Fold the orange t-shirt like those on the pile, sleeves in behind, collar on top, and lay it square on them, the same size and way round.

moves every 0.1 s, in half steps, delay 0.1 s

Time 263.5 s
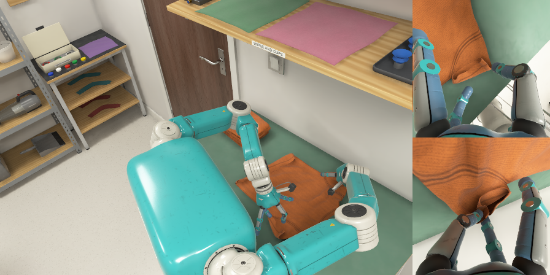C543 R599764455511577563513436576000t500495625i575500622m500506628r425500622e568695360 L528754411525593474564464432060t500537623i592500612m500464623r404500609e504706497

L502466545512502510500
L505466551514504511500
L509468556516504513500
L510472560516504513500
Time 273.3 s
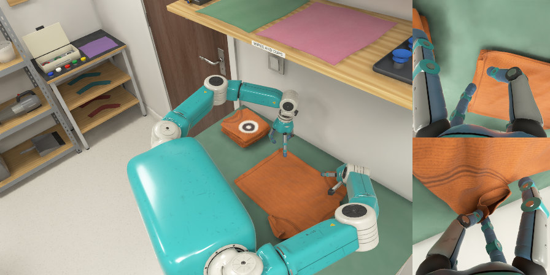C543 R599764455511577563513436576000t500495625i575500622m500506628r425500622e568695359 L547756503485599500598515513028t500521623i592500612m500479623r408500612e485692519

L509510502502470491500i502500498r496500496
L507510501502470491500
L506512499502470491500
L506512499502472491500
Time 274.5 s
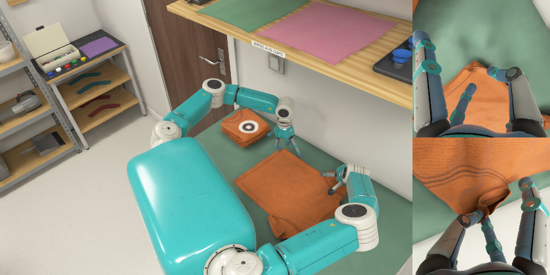C543 R599764455511577563513436576000t500495625i575500622m500506628r425500622e568695359 L551765504500600500580500561028t500521623i590500614m500479623r408500612e482697520

L498512499
L497510500
L497508500
L498504499
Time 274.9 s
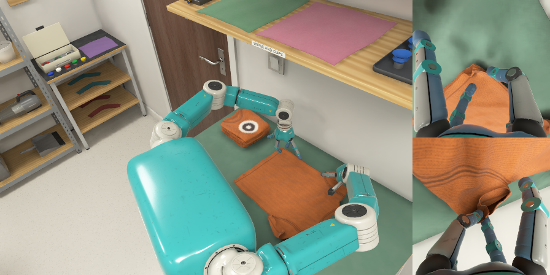C543 R599764455511577563513436576000t500495625i575500622m500506628r425500622e568695359 L551768504500600500580500561028t500521623i590500614m500479623r408500612e482698520

L498502499
Le500494500
hold
L500494500
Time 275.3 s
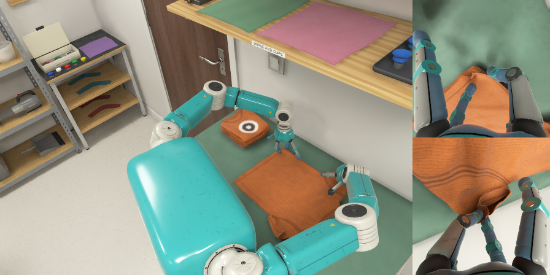C543 R599764455511577563513436576000t500495625i575500622m500506628r425500622e568695359 L551769504500600500580500561028t500521623i590500614m500479623r408500612e483698520

hold
L498500499
L498502499
L498502499
L498502499
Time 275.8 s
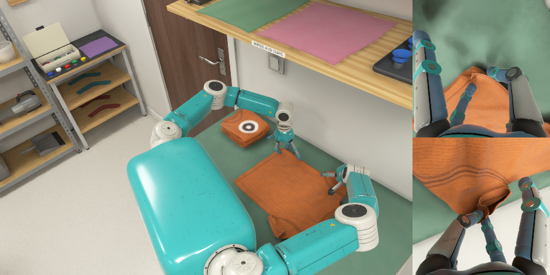C543 R599764455511577563513436576000t500495625i575500622m500506628r425500622e568695359 L551769504500600500580500561028t500521623i590500614m500479623r408500612e483698520

L498504499
L497504500
L498502499
L500502500
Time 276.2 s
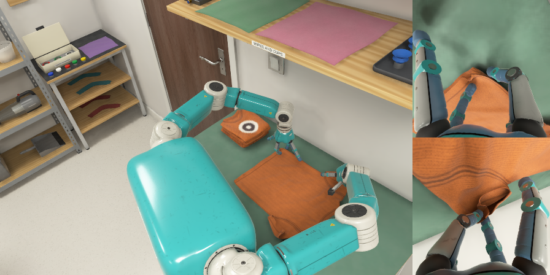C543 R599764455511577563513436576000t500495625i575500622m500506628r425500622e568695359 L551771504500600500580500561028t500521623i590500614m500479623r408500612e483699519

L500502500
L498504499
hold
hold
hold
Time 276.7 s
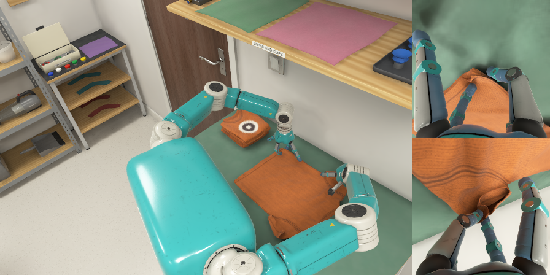C543 R599764455511577563513436576000t500495625i575500622m500506628r425500622e568695359 L551771504500600500580500561027t500521623i590500614m500480622r408500612e483699519

hold
L497504500
Lm500498502
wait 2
Lt500494500i506500495m500503501
Lm500504501
hold
Lt500494500m500504501
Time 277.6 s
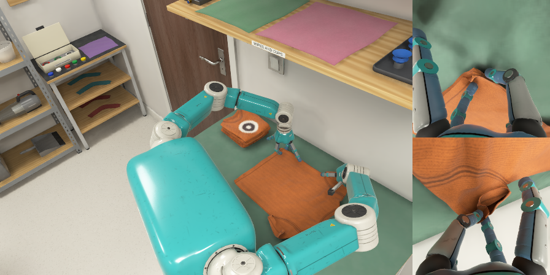C543 R599764455511577563513436576000t500495625i575500622m500506628r425500622e568695359 L551771504500600500580500561018t500516623i595500610m500485622r408500612e483699519

Lt500495500m500503501
Lt500495500m500503501
Lt500494500m500504501
Lt500494500
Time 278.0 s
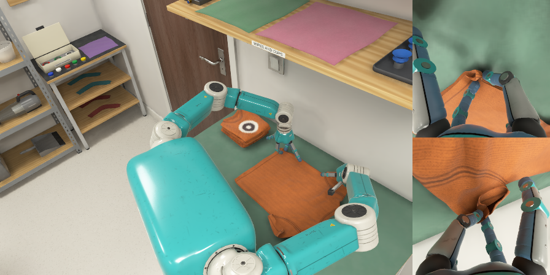C543 R599764455511577563512436576000t500495625i575500622m500506628r425500622e568695359 L551771504500600500580500561008t500510624i596500609m500489622r408500612e483699519

Lt500494500m500504501
Lt500494499m500504500
L497504500t500493499m500504500
Lt500493499m500499500
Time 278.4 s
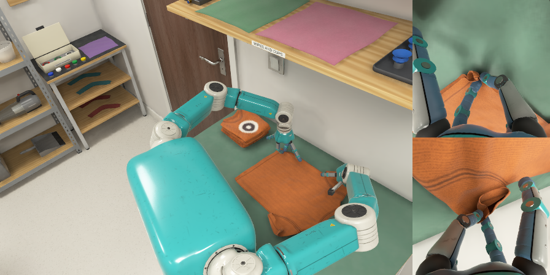C543 R599764455511577563512436576000t500495625i575500622m500506628r425500622e568695359 L551771504500600500580500561000t500506625i596500609m500492623r408500612e483699519

Lt500494496m500506497
Lt500486491i498500502m500518490r498500498
L496504499t500480485i495500504m500528481r501500501
Lt500477483i493500506m500530478r503500503
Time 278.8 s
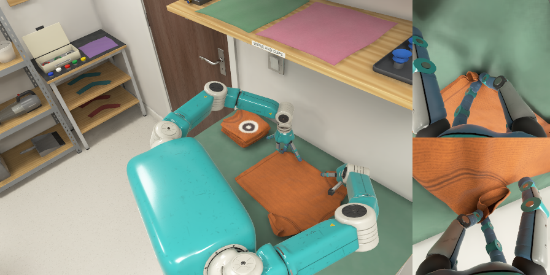C543 R599764455511577563513436576000t500495625i575500622m500506628r425500622e568695359 L551771504500600500580500561000t500505624i595500610m500492623r409500613e483699519

L497504500r504500503
Li495500504r504500503
Li495500504r504500503
Lr504500502
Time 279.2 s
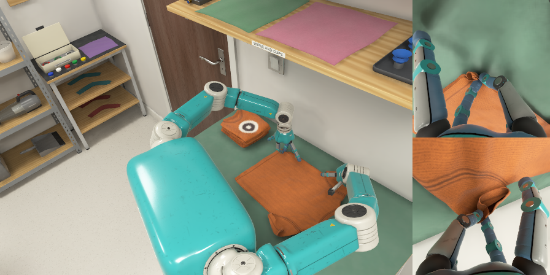C543 R599764455511577563512436576000t500495625i575500622m500506628r425500622e568695359 L551771504500600500580500561000t500505624i588500615m500493623r413500616e483699519

L497506500i497500502r502500502
hold
L497504500r504500502
Li498500501r504500502
hold
Li498500501r503500502
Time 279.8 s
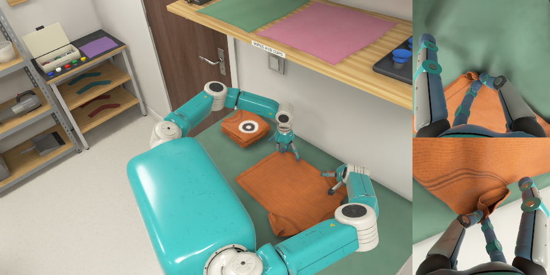C543 R599764455511577563513436576000t500495625i575500622m500506628r425500622e568695359 L552771504500600500580500561000t500505624i584500618m500493623r419500619e483699519

Li497500502r504500502
Li497500502
Lr501500500
Li499500500r501500500
L497506500i501500499r501500500
